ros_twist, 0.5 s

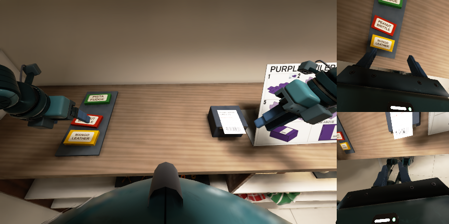R 343 -253 217, 7 43 -90, 5 -90 -42, 30. L 396 284 181, 42 0 -91, 1 -100 0, 85. Base. Head -1 48. Camera 109 -1 525, 67 -1 -74, -1 -100 0

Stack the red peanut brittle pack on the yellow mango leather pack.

right_twist: {linear: {x: 0.000, y: 0.000, z: 0.000}, angular: {x: 0.00, y: 0.00, z: 0.00}}
right_gripper: {position: 0.030}
left_twist: {linear: {x: 0.000, y: 0.000, z: 0.000}, angular: {x: 0.00, y: 0.00, z: 0.00}}
left_gripper: {position: 0.085}
cmd_vel: {linear: {x: 0.002, y: 0.060}, angular: {z: -0.003}}
head: {pan: 0.00, tilt: 0.00}
